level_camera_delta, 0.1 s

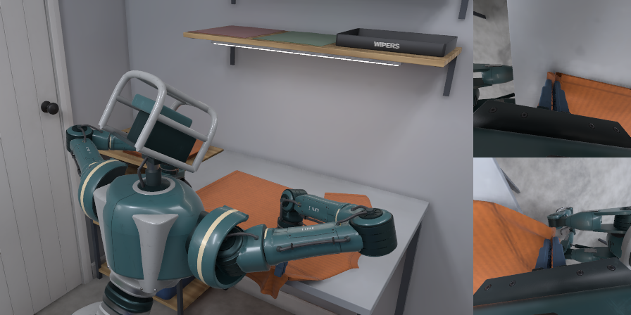R 135 768 1036, -15 97 -18, -61 -24 -75, 5. L -231 768 1421, -8 99 -10, 63 13 77, 4. Base. Camera 1601, 1 38 92, 100 -2 0

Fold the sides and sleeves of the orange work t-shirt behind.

R494500493498500502502 L494500493498500501497 B500500500
